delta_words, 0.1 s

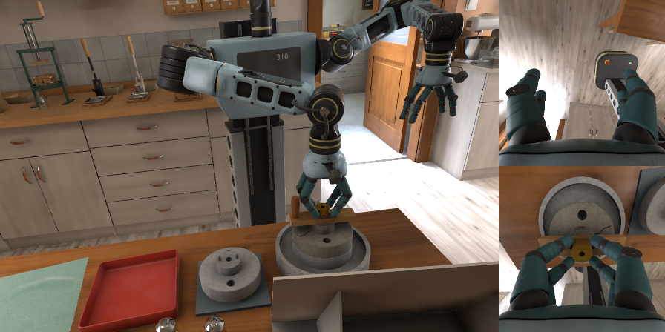R 130 383 573, 0 100 0, -100 0 -4, 23, tips 18 -19 131, 19 19 131, -19 19 131, -19 -19 131. L 481 289 865, 0 100 0, -96 0 -27, 112, tips 19 66 131, 19 -66 131, -19 -66 131, -19 66 131. Base. Camera 1288, -3 43 90, 100 7 0

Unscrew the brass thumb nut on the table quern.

R away 1 cw 2 open 1t500500500i500501500m500500500r500499501 L right 0 B500500500
